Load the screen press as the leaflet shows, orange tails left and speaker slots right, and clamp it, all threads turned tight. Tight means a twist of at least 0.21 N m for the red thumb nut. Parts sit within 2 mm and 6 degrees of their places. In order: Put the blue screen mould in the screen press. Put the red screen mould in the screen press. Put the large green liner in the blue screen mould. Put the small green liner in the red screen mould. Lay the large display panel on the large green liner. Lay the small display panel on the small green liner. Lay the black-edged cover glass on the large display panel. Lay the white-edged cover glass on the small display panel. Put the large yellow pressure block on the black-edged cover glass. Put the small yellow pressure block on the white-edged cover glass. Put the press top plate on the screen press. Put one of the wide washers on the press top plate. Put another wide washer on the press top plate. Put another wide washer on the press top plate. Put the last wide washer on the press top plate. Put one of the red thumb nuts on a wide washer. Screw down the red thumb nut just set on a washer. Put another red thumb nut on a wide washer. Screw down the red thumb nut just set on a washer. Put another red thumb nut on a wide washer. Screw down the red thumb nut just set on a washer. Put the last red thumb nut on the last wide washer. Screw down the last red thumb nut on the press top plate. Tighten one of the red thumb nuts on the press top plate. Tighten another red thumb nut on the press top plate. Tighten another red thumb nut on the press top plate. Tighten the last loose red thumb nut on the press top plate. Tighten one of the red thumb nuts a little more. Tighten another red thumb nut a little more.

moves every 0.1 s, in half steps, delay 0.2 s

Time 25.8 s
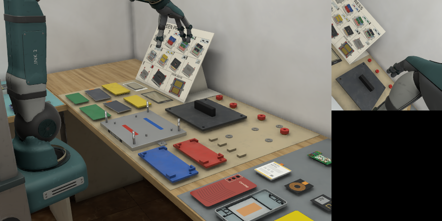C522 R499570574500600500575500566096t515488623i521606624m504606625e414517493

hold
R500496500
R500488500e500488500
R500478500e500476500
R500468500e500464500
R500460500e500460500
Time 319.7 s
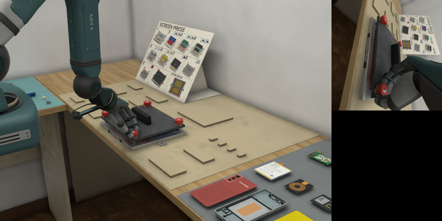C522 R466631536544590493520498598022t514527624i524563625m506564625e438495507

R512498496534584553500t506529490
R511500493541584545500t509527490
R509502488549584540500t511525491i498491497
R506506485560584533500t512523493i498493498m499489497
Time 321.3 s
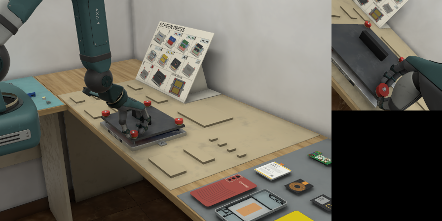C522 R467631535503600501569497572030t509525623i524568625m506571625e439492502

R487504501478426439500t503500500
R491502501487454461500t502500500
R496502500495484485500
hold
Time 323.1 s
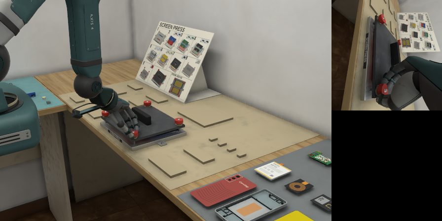C522 R466631536539592493525497597020t513529624i524563625m506564624e438494506

R512500492543586546500t511523493i498491497m500490497
R509502488549586540500t512521494i498493498m500490497
R506506485558582532500t512520494i498495498
R504506482563574526500t512518495m499488496
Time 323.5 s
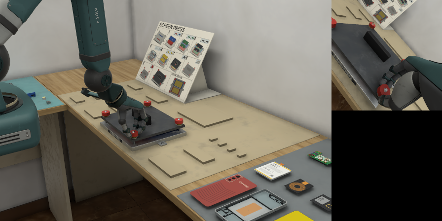C522 R466631536498600508577497564019t509529623i524560624m506565624e439493502

R503506486543548516500t513516495m499489497
R503504491517520506500t510512497i498495498m499490497
Rt502504499i500497499m500497499
R501500498494496498500t495500500i500499500m500503501
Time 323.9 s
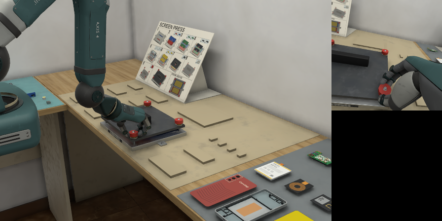C522 R466631535493587548598498518020t511530623i524563625m507567625e445499505

R500498504468468488500t495498499i500502500m501505501
R501494509444438479500t496498499i500503500m500506501
R498494512438422471500m500504500
R496496511445414465500m500499500
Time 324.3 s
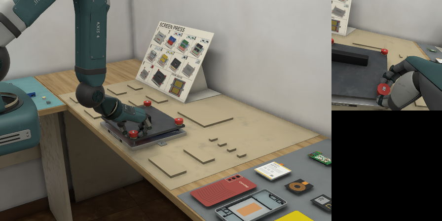C522 R467632535492591540597497525024t512527624i524564625m507568625e444498503

R492498510454414457500t501499500i500503500m500498500
R489500507462416452500t505503501i499495500m499496500
R487502501470418442500i499495500m499495500
R487504501478424439500t504503501
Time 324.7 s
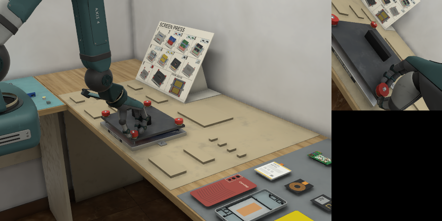C522 R467631535507600497563497578028t510526623i525567625m507570625e438492502

R491504501487454461500t502498500i500500499m500496500
R497504501496490492500t501505499i499496499m500499500
R506502500509530529500t501518495i499490497m500494497
R511500500518564554500t502529490i498485496m500489495
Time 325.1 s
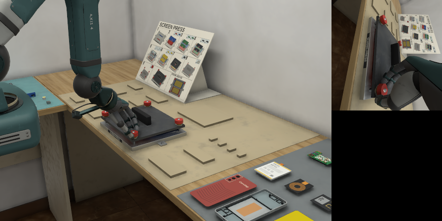C522 R466631536547588494516498599024t515526625i524565626m506565625e438495507

R513498499527580559500t504529489m499488495
R512498496534584553500t504523493i498489497m499491497
R510500491543586546500t508524492m499490496
R509502486551586540500t511524492m499488496
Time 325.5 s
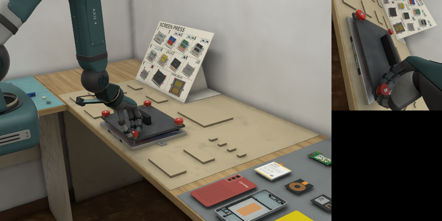C522 R466631536515599494552497585019t511529623i524562625m507565624e438492503

R506504485560584533500t513521493
R506504483563576526500t515517495i497492497m500488496
R506504485543548516500t517515496m500490497
R503504491517520506500t512511498i498493497m500493498
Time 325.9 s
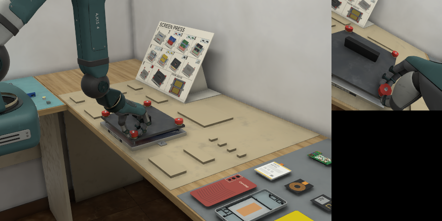C522 R466631536491595530593497537017t505533622i525561625m506567625e442496503

R503502497t504504500i500496499m499498500
R503502499494496498500t499499500i500499500m499501500
R502498505468468488500t499497500i500501500m499504500
R503496510444438479500t500495500i500503500m499506500
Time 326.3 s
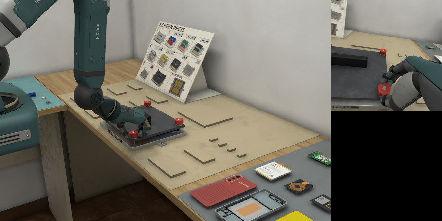C522 R466631535493587550599499516018t505532622i525564626m507567625e446500505

R500496511438422471500i500503499
R497496509447418465500m500499500
R493496508456416458500t503498501i499504500
R489500507462416452500t506498501
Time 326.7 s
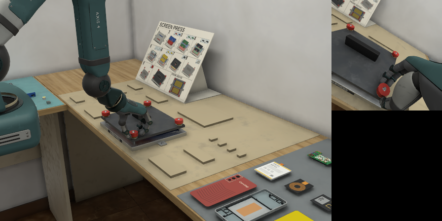C522 R467631535494599515584497554027t505527622i526566626m506572625e440493502

R488504504470418442500t507498501i499502500
R487504501478426439500t506498501
R492502499487454459500t504499501
R498502499495484485500i499500500
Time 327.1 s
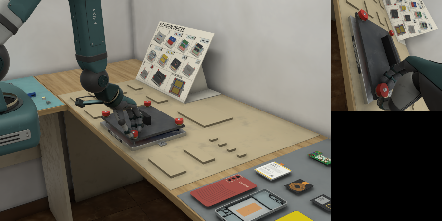C522 R466631535530595492535497594030t510525623i525570626m506570625e437493505

R500502500
Rt501500500
Rt501505500i500495500m500496500
Rt501505500
